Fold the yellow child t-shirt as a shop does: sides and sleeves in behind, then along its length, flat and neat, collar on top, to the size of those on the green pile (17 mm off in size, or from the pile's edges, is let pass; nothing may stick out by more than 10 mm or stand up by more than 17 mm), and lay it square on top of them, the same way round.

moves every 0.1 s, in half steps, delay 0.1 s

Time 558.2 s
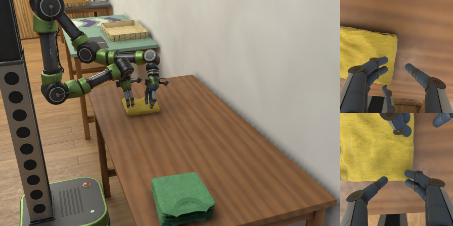C525 R443705712510599504531501405036t500473645i512526646m488526646e368660651 L471705707483598496531501405036t500527645i512474647m488474647e391644747

R499520499 L498520493
R497520500 L498518496
R497526503 L499524499
R497530503 L499530501
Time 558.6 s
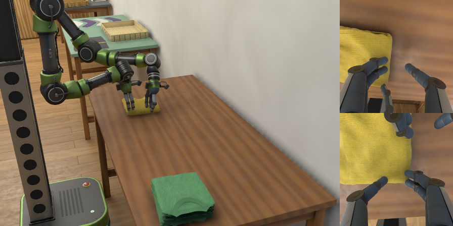C525 R443708711511599504531500405036t500473645i512526646m488526646e367660651 L471708706482598494531500405036t500527645i512474647m488474647e392643746

R499532501 L499532501
R497530500 L499530501
R497520500
R497508500 L497508500
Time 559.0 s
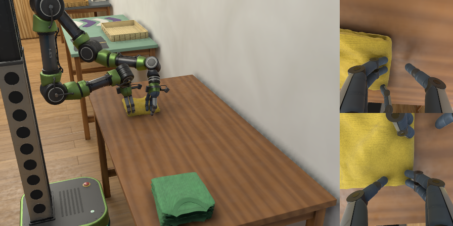C525 R443713712511599504531500405036t500473645i512526646m488526646e367660651 L471713706482598494531500405037t500527645i512474647m488474647e393643746

R497490500i500501500 L497490500
R500472500 L499472501
R504458501500500497500t500500501 L503458503
R510450504 L509450505i500501500
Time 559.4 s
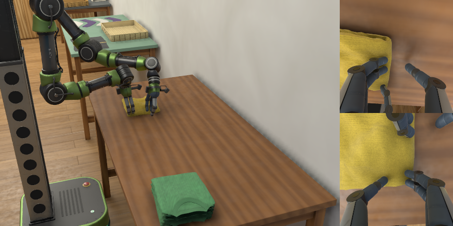C525 R443712712511599504531500405036t500473645i512526646m488526646e367660651 L471712706482598495531500405037t500527645i512474647m488474647e393643746

R523456508501500496500 L520458508500500497500
R536470512503500494500 L531470510501500496500
R547488514503500494500 L543488513503500494500
R549506516503500494500 L544504514503500494500
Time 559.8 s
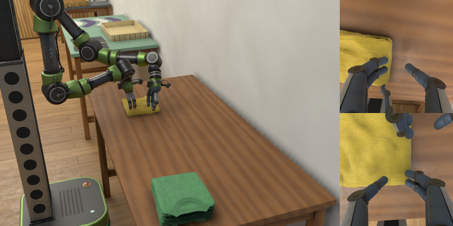C525 R447705712513599504531500405036t500473646i512526646m488526646e369660652 L474706707483598494531500405036t500527645i512474647m488474647e394642746

R540526513 L536524512503500494500
R526542508501500496500 L522542509
R513548504 L509546505
R503542500 L503540503500500497500
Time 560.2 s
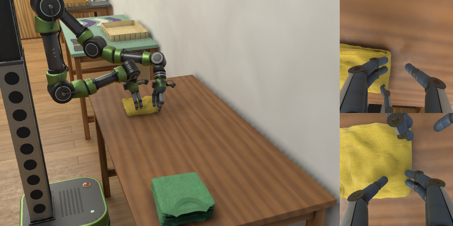C525 R454709715515599506531501405036t500473646i512526646m488526646e374661655 L481709708486599496531501405036t500527645i512474647m488474647e400637746

R499528499 L499526501
R497512500 L499512501
R497494500t500500499 L499492501
R496478502 L499476501
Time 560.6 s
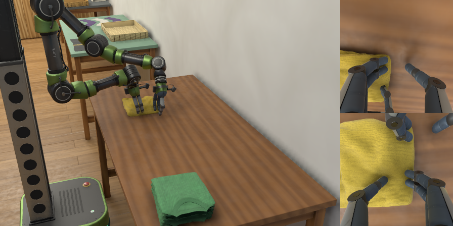C525 R455713715517598506531500405036t500473646i512526646m488526646e374661655 L481714709487599496531500405036t500527645i512474647m488474647e402635746

R492456503499500501500 L496454504500500497500i500499500
R485440505499500504500 L495438511501500496500
R481444512 L488444522
R477460519499500504500 L485458533503500497500
